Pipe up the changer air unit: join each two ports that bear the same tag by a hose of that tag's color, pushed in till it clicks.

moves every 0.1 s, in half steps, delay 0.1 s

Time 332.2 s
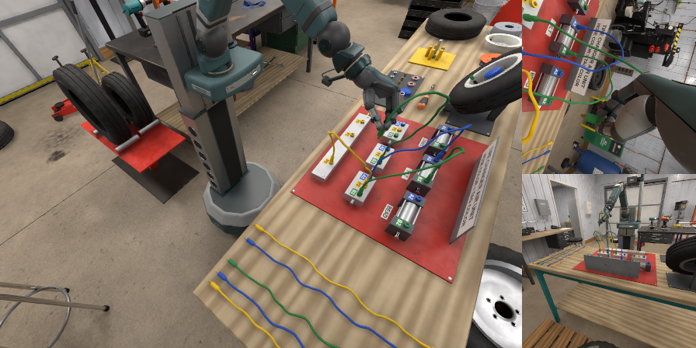C551 R570598363504560420599508511002t515535625i525556626m508549625e484516450

R564552423497502497500
R557566428498502499500
R551576431498502499500
R546582437498502499500
R536582449
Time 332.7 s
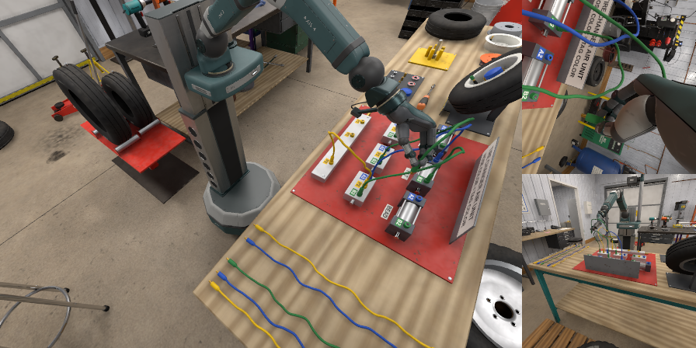C551 R586612342503559419599507509002t515535625i525556626m508549625e499537434

R525580461500502500500
R518576473
R511572481
R506570487
R503568490
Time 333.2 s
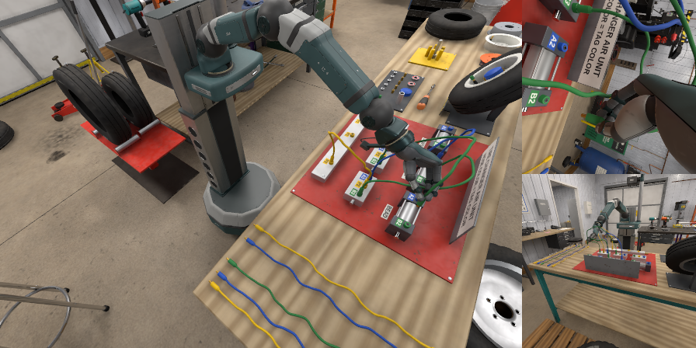C551 R593632332502559419599507507002t515535624i525556626m508549625e506558425

R504564493498500499500
R502556494
R501542496
R500528497
R501514498
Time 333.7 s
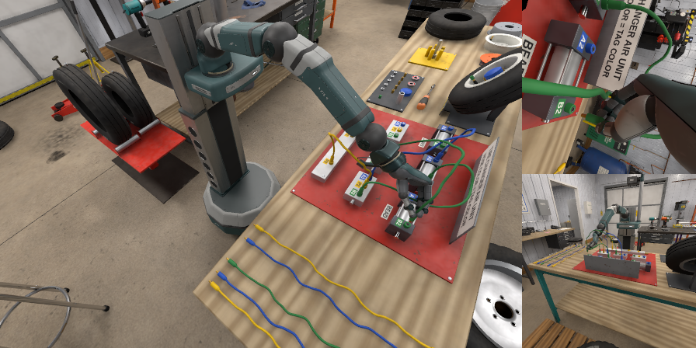C551 R593647330502558419600507507002t515535624i525556626m508549625e508571423

R500506500
hold
hold
hold
R501502498510506498500
R501502496517510496500
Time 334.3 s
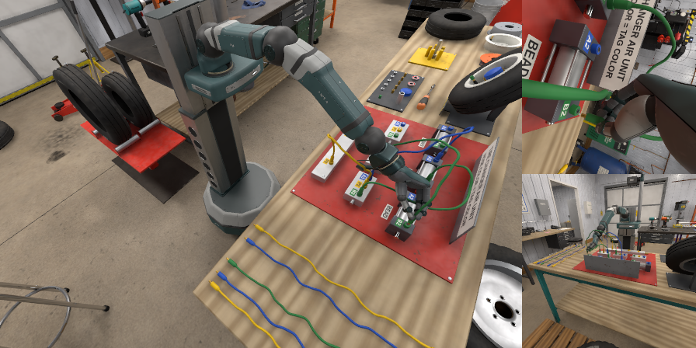C551 R593649329502558419600506507002t515535624i525556626m508549625e508572423

R501504496514508496500
R501506498508506497500
R500504500
R500504500
R500508500
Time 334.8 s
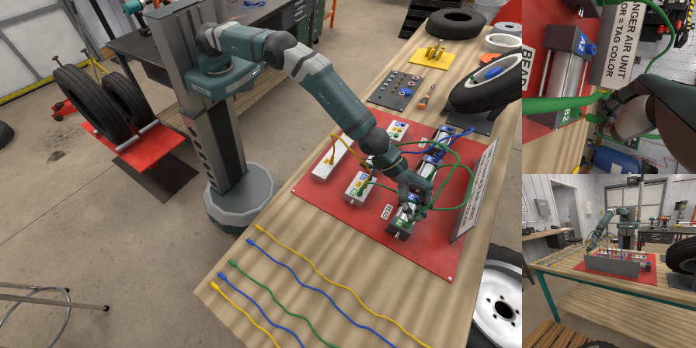C551 R594650329499566425600503501002t515535624i525556626m508549625e508575422

R500512500
R500508500
hold
hold
hold
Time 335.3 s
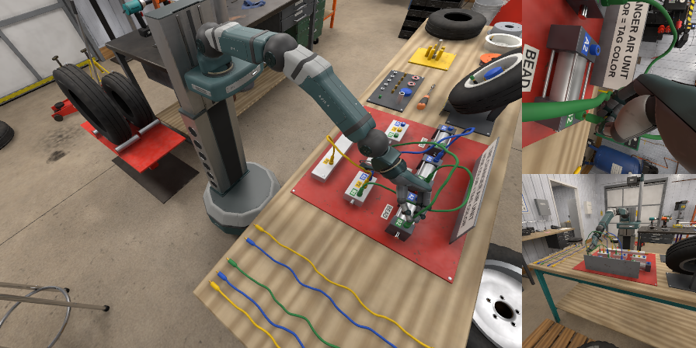C551 R594652329499566425600503502002t515535624i525556626m508549625e508576422

hold
hold
R500506500t503527488i496485494m497488493
R500512500t503528488
R500518500t503528488m497487493
R500520500t503522492i497488495m499491495
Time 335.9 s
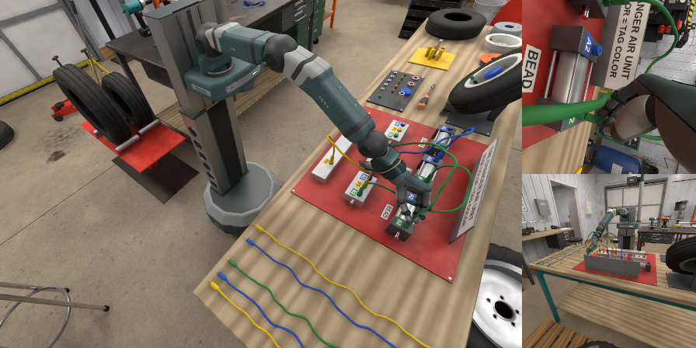C551 R594653329499566425600503502001t514536624i524556626m506548625e509577422

R500526500502500501500t504523491i497487495m499490495
R500532497t504526489i497486494m499489494
R498534499t505529488i496485494m499488493
R498536499
hold
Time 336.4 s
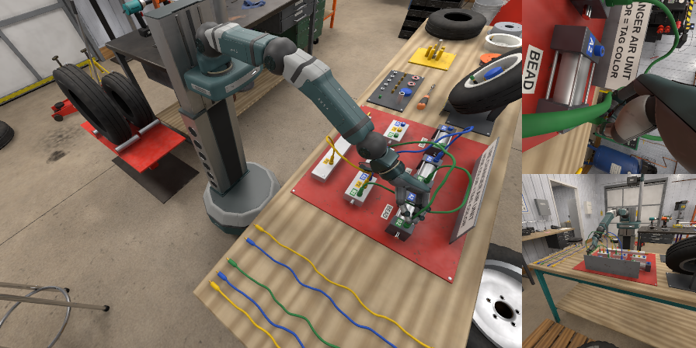C551 R594654329500565424600502502001t513535624i525554625m506547624e509580422

hold
hold
hold
hold
R496516505t509527489m498493496
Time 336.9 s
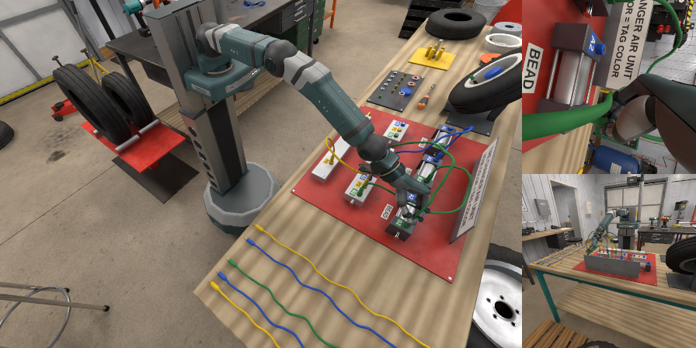C551 R594655328500565424600502501000t508537624i523554625m506544622e509581421

R496506505t509526490i498487495
R496500505t509524491m498493497
R496496505i498487495m498493497
R496496505
Rt507524491
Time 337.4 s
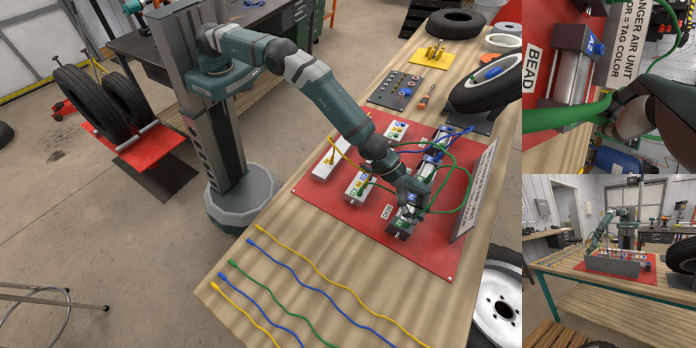C551 R594654328499566425600503501000t510537624i524554626m507545624e509579422

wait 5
Rt505520493i497488496m499496497
Rt504509497i498497498m500505500
Rt503495499i500507499m501516501
Rt503491500i499510499m501519502
Rt504490500i499510499m500518501
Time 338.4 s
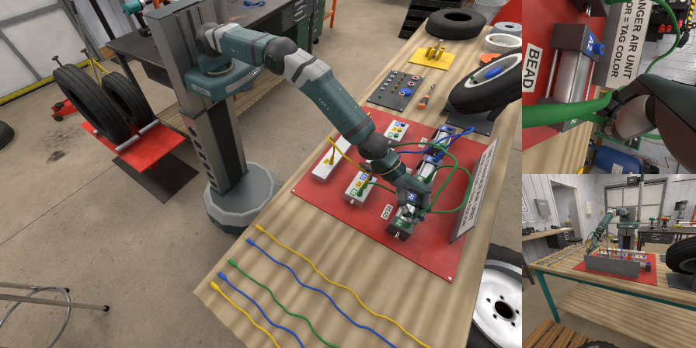C551 R594654328499566425600503501001t512537624i525557626m507549624e509579422

Rt504492501m499509501
Rt501497500i499502500
Rt500500501
Rt499502500
Ri500499500
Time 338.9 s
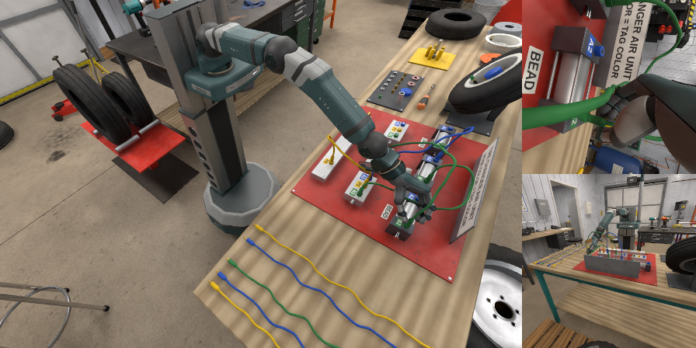C551 R594654329499566425600503502024t516527625i523566625m506566625e509578422

R500494506t500498500i500502500m500502500
R500484516500498500500
R497468529t500498500
R489452541500496500500
R479432543
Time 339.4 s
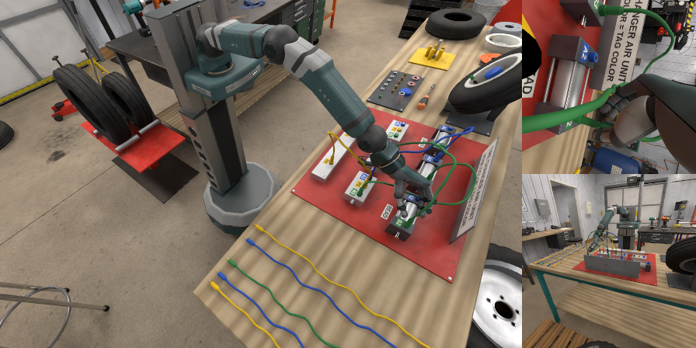C551 R593650333500566425600503503027t515526625i523568625m506568626e509572423

R466416539
R459406536
R456404533
R454404532502502501500
R454404532
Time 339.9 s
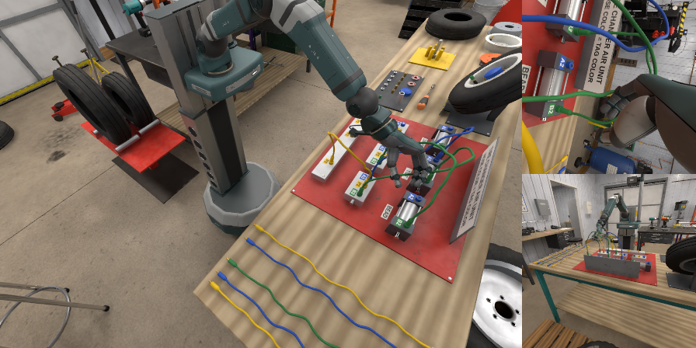C551 R584627344501566425600503504027t515526625i523568625m506568626e502544430

R454402532
R453402531
R445408527504506498500
R435414518510512495500
R420426508516520493500
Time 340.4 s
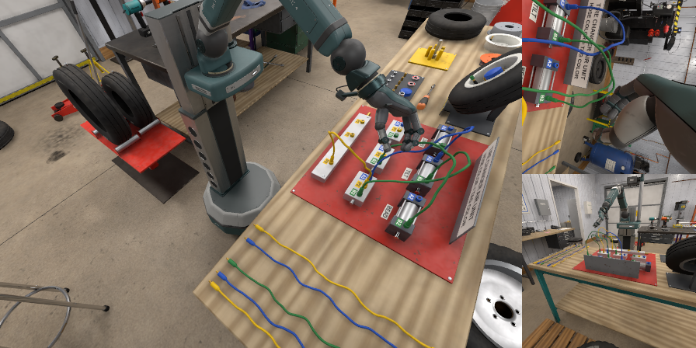C551 R571602352499567426600502501027t515526625i523568625m506568626e489523442

R407442494522528490500
R399460482526536488500
R396478471530540486500
R392494466530544483500
R391502462530548481500
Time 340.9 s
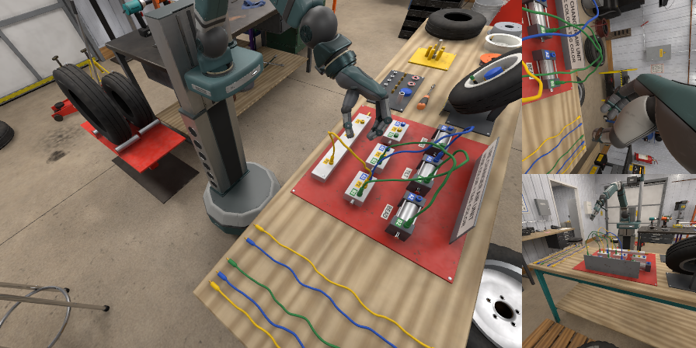C551 R546591350488582444596494471027t515526625i523568625m506568626e475513449

R392514463528548482500t500506500i500496500m500495500
R395528463526548482500
R402546464523544483500t500506500i500496500m500495500
R411562469521542484500t500505500i500495500m500494500
R420576474517538486500t500505500m500494500
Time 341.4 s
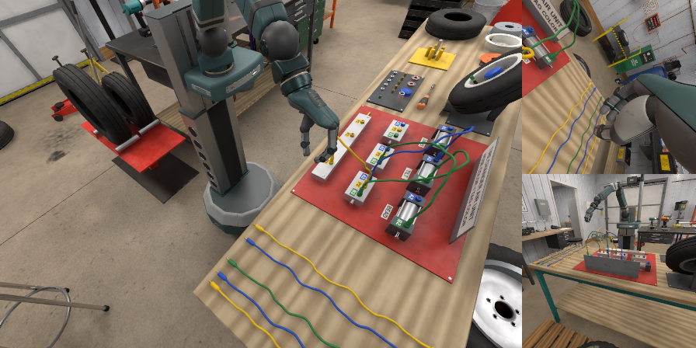C551 R520599343486595471573491433016t515532625i523564625m506563626e468512446

R427584477513534488500t500505500i500495500m500494500
R432588478512532489500i500495500
R434590478512530489500t500504499i500498500m500498499
R434590478510530488500t501510497i500495499m500495498
R435590481510532488500t499500500i500499500m500501500
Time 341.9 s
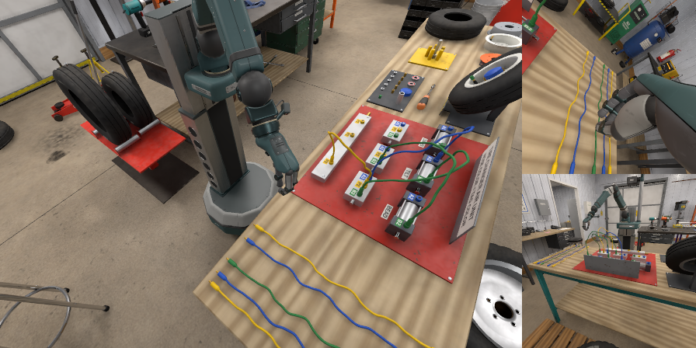C551 R502622338491599488549494413003t516538624i523558625m506556625e466518435

R436586482510530488500m500501500
R443580483509528489500t499495501
R452566485508522491500
R464548490505516494500
R478526495503510497500
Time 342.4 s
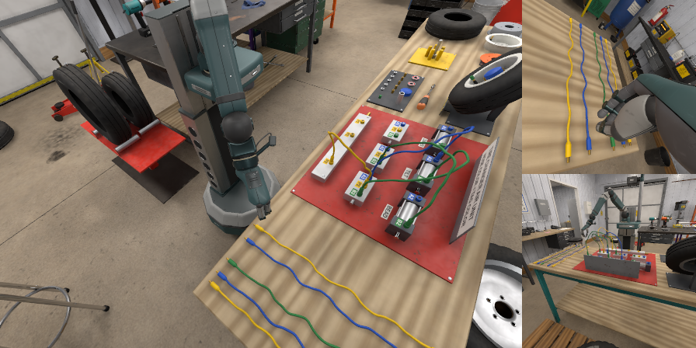C551 R489643334499600498525498403003t515538624i523556625m506556625e463527423

R490510497
R496502499
hold
hold
R518510489500498500500
R538522474500494500500
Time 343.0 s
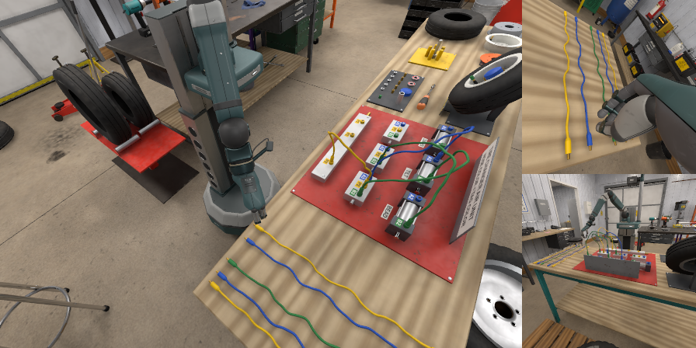C551 R487645333500600499523499403004t515537624i523556625m506556625e463529420

R561538460500492500500
R574546450500490500500
R580548447500490500500
R582548447500490500500
R581552448500490500500
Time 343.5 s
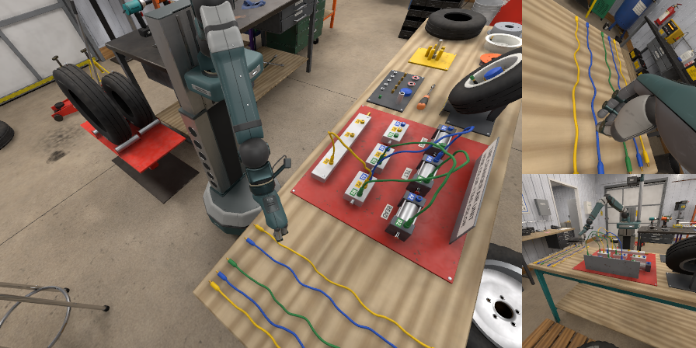C551 R502654323500600500530500404004t515537624i523556625m506556625e470543412

R576556452500490500500
R555558463
R534558479498496499500
R515550492
R506540500
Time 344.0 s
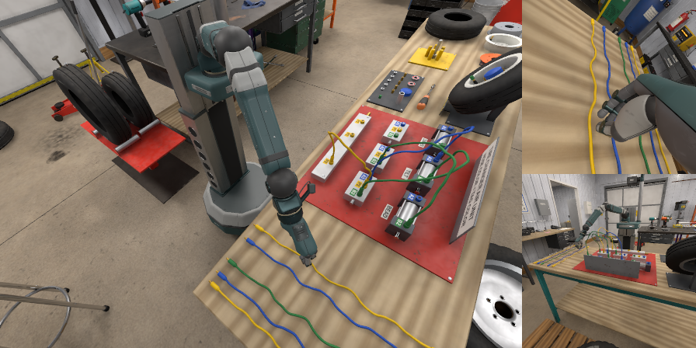C551 R518669312500600501536501407004t515537624i523556625m506556625e478565405

R502526501
R497516503
R484506513500502500500
R466506524500504500500
R446506538502506501500i500499500
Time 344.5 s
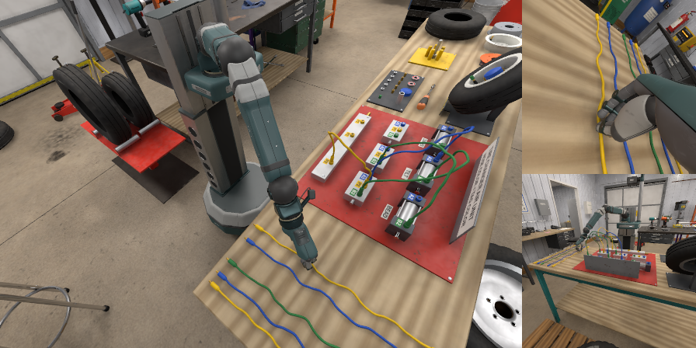C551 R517675313500600499536499407004t515537624i524557626m506556625e478569404

R431506549502508501500
R425506554502508501500
R426508553502508501500i500497499
R430508548503508503500
R435506545504508501500
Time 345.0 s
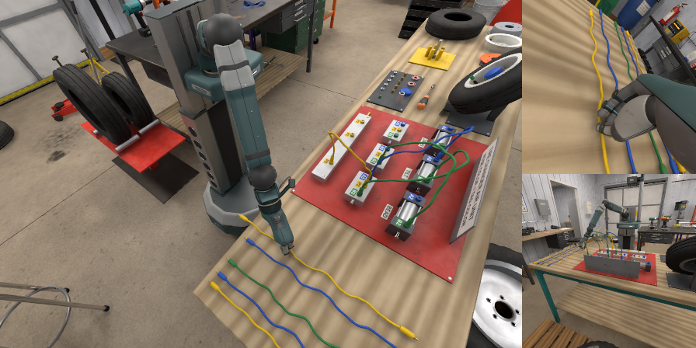C551 R502675324501600498530498405004t515537624i524558626m506556625e472556406

R449506535504506501500
R465502525502504501500t500493500i499505499m500507500
R478482513502502501500t500488500i499512499m500512500
R486456507502498504500i499514499
R488436511501484511500i500509500
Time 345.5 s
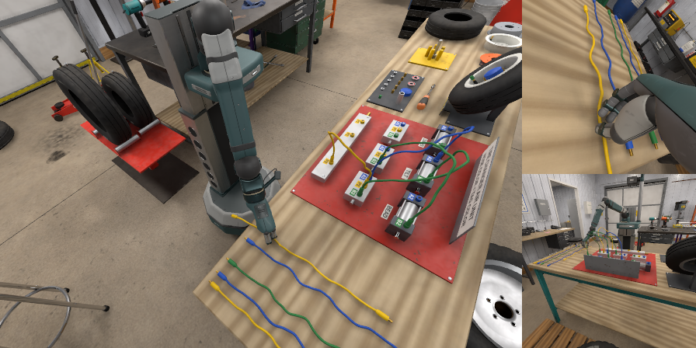C551 R492674332500600499525499403014t515532624i524561625m506562625e468549408

R486436522500470524500i500502501
R481456528500458531500
R478476531500452534500
R477488533501450535500
R477490536501448535500
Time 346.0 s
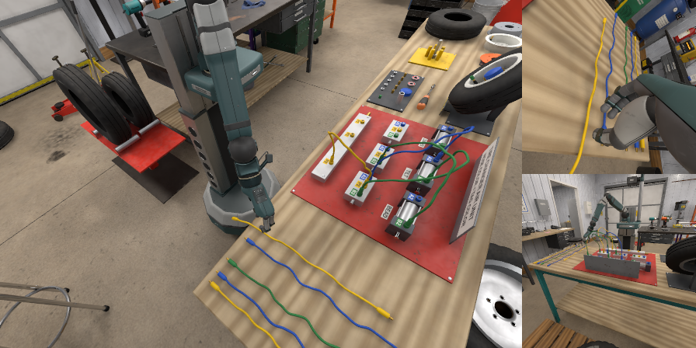C551 R486661337480598496551507414027t515526624i523568625m506568625e466537414

R476490537501446535500
R476488535500446534500
R476490535501446533500
R473492538501446533500
R472490536502446531500
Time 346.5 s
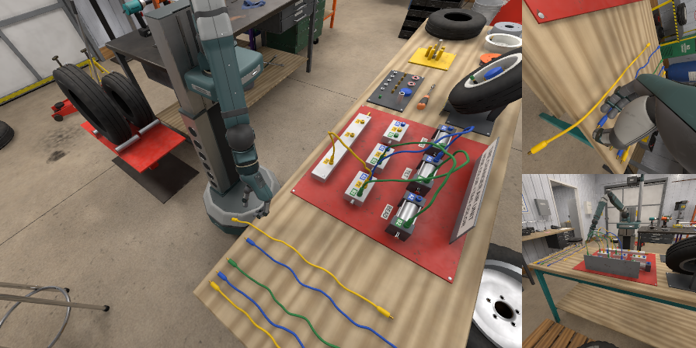C551 R479658346456587480580528447027t515526624i523568625m506568625e465531419

R470490538502446531500
R470490538502446531500
R470490538502444528500
R467498538502444528500
R467510535503446527500
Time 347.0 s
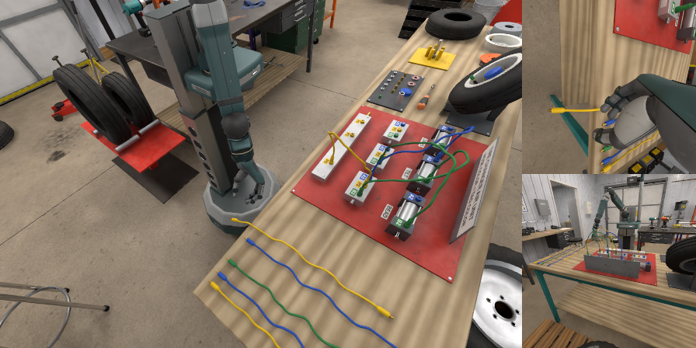C551 R472655355449574456585552490027t515526624i523568625m506568625e463525424

R472542529503456521500
R480568520501470514500
R489578509499484507500
R496572502
R499554502
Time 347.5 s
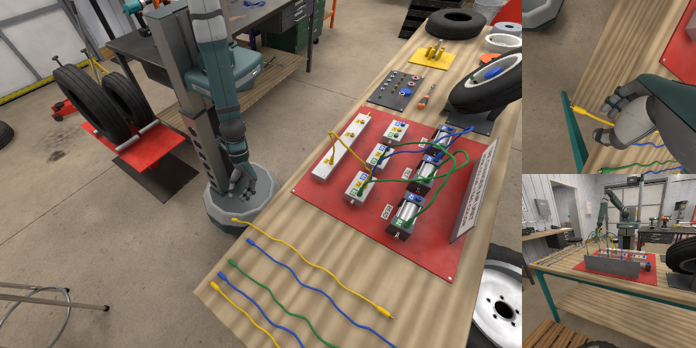C551 R466666361455566440573566518027t515526624i523568625m506568625e463530419

R502536501
R502520501
hold
hold
hold
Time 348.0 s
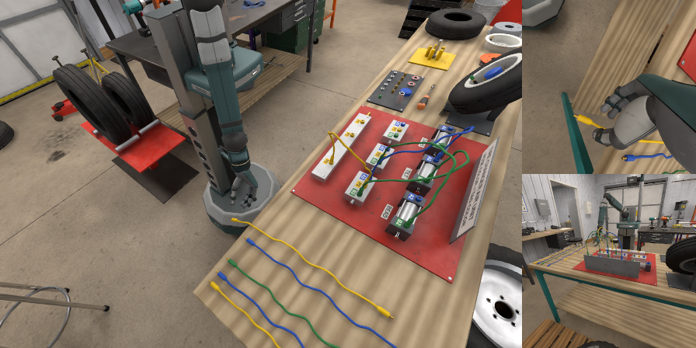C551 R466675361455566440573566518027t515526624i523568625m506568625e464537414

hold
R498510496502500501500
R495524490503498503500
R493538486505496504500
R493546484507496504500
R491544479506498502500
